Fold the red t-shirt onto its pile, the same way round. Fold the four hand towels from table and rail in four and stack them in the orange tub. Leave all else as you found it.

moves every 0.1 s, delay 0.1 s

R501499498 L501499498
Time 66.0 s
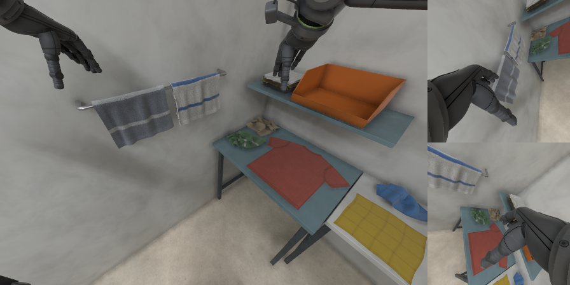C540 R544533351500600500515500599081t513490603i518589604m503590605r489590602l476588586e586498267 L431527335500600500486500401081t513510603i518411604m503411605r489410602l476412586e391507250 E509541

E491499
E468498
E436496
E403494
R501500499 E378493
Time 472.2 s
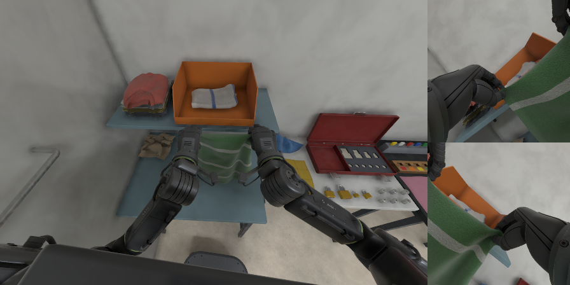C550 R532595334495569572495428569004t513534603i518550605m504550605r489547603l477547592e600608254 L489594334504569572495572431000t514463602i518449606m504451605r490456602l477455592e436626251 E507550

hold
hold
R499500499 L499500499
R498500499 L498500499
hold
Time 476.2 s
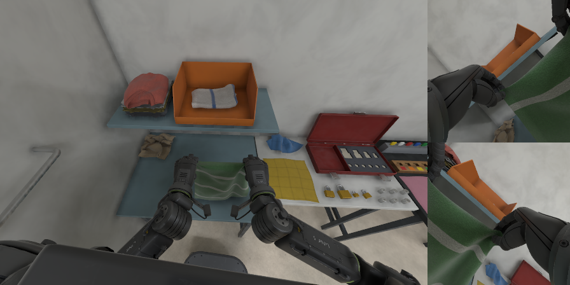C550 R529616319497574567497433574004t513534603i518550605m504550605r489547603l477547592e598614239 L485616320507574567493567426000t514463602i518449606m504452605r490456602l477455592e423622230 E507550

L499503502
hold
hold
hold
hold
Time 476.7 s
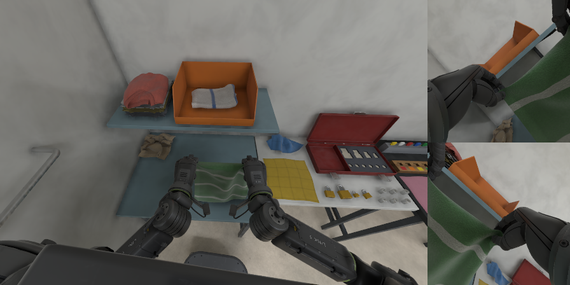C550 R529617320497574567497433574004t513534603i518550605m504550605r489547603l477547592e598614239 L485617321507574567492567426000t514463602i518449606m504452605r490456602l477455592e423622230 E507550

hold
hold
hold
hold
R499506508500501501500 L500506509
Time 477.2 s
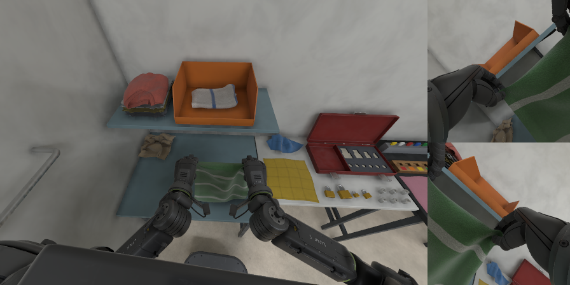C550 R529617319497574567497433574004t513534603i518550605m504550605r489547603l477547592e598614239 L485617321507574566492567426000t514463602i518449606m504452605r490456602l477455592e423622230 E507550

R499513518 L500513519500501500500
R499519524 L500519525
R499522526501501500500 L499521527501501500500
R500523525 L499523526
R500523524 L500523524
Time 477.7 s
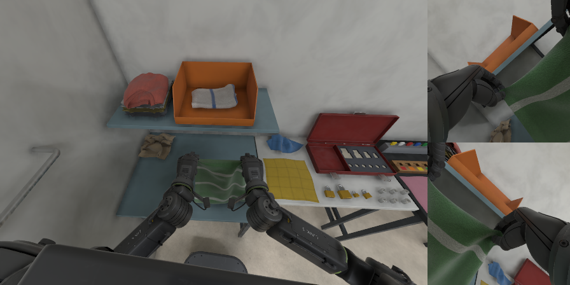C550 R528623327498574567498433574004t513534603i518550605m504550605r489547603l477547592e595616242 L485623329507574567492567426000t514463602i518449606m504452605r490456602l477455592e424623235 E507550

R500523523501500500500e493502510 L500523523501500500500
R500524523502500500500e493502511 L500523523
R501524524 L500524524501500499500
R501524525 L500524524e508503514
R501523525501500500500 L500523525502500500500e509503515
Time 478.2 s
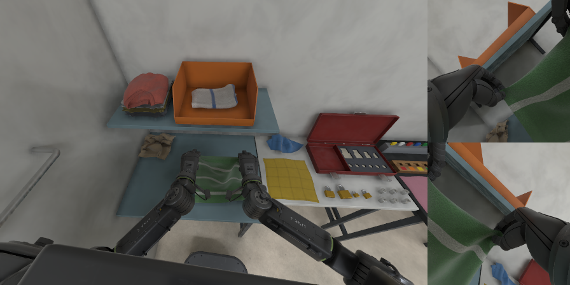C550 R529632336498573568498432573004t513534603i518550605m504550605r489547603l477547592e592616245 L485632338508573567492568427000t514463602i518449606m504452605r490456602l477455592e426624239 E507550

R500522523 L501521523e509502515
R500515516 L501515517501500500500
hold
hold
R500500500
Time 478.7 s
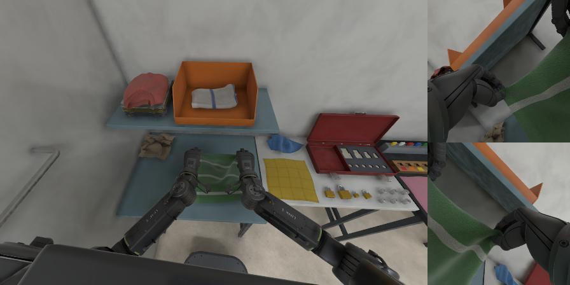C550 R529640344498573569498431573004t513534603i518550605m504550605r489547603l477547592e588617248 L486640346508572569492569428000t514463602i518449606m504452605r490456602l477455592e429625243 E507550

hold
hold
hold
hold
hold
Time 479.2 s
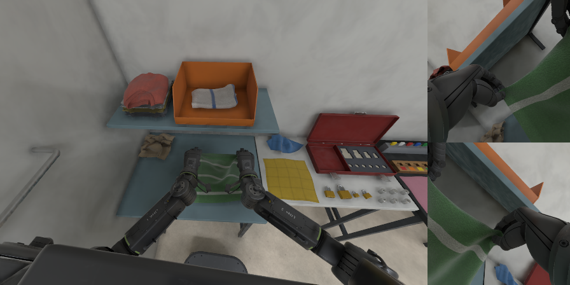C550 R529640345498573569498431573004t513534603i518550605m504550605r489547603l477547592e588617249 L486640346508572569492569428000t514463602i518449606m504452605r490456602l477455592e429625244 E507550

hold
R500505508501500500500 L499506508501500500500
R501512517502500500500 L499512517
R501516525 L499517524
R501517528 L500518528
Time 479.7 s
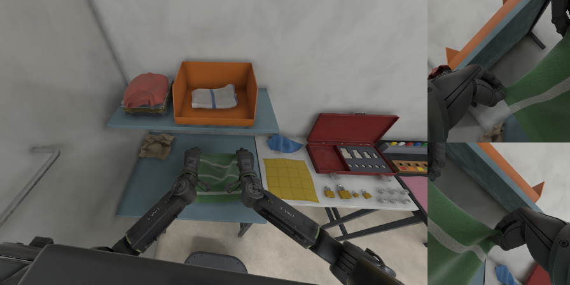C550 R529642348498572569498430572004t513534603i518550605m504550605r489547603l477547592e586618251 L486642350508572569492570429000t514463602i518449606m504452605r490456602l477455592e431626247 E507550

R501517529 L501517529
R501516528 L501515528
R501513524 L501512524
R501510519 L500510519
L500506512
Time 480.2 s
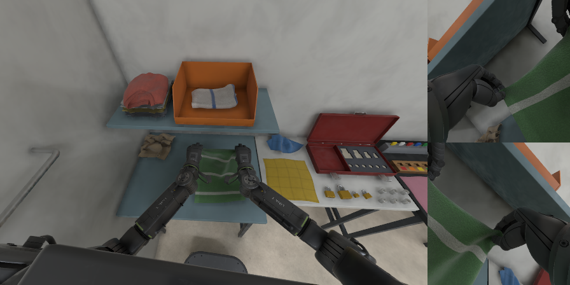C550 R529649358498572570498430572004t513534603i518550605m504550605r489547603l477547592e581618256 L486648360508572569492570429000t514463602i518449606m504452605r490456602l477455592e436626252 E507550

hold
R500500501
hold
hold
hold
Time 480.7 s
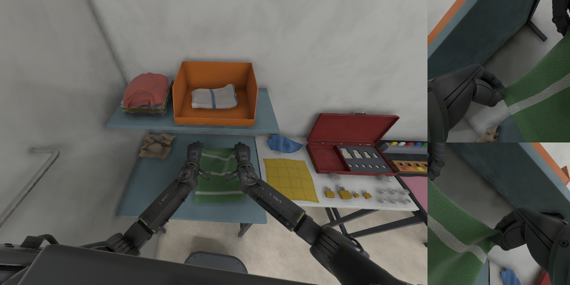C550 R529650361498572570498430572004t513534603i518550605m504550605r489547603l477547592e579618258 L486650363508572569492570429000t514463602i518449606m504452605r490456602l477455592e437626255 E507550

hold
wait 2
R500498499e504500503 Le498502503
Re505503503 L500498499e496506503
Re506507503 Le495510504
Re507511502 Le494513504
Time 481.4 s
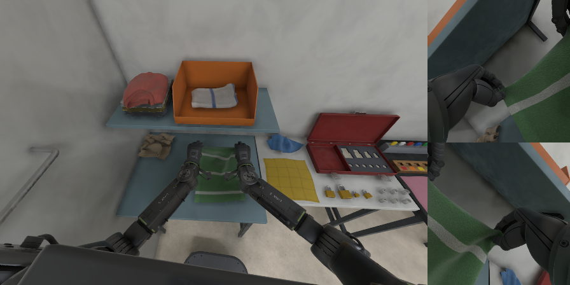C550 R529649362498572570498430572004t513534603i518550605m504550605r489547603l477547592e579617259 L486649363508572569492570429000t514463602i518449606m504452605r490456602l477455592e437625255 E507550

Re507514502 Le492516505
Re508517503 Le491519506
Re508519503 Le491521507
R500498499e509520504 Le491522508
Re509521505 Le491523508
